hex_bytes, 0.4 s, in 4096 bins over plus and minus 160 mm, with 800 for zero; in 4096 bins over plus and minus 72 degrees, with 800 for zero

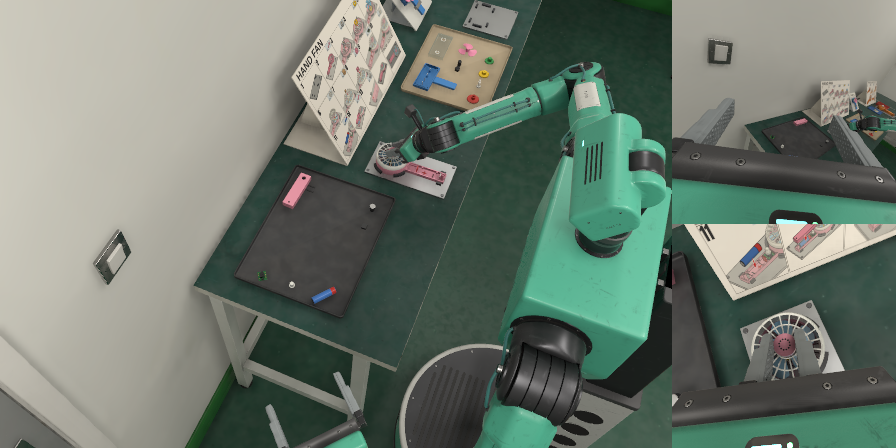R 180 1455 1190, -53 75 39, 59 -1 81, 24. L -38 1050 342, -41 7 91, 90 -13 41, 110. Base. Camera 1526, 1 84 54, 100 -1 0

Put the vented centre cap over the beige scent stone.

7D680682F800800800FCD7FF7FC7FE800800800000800800800
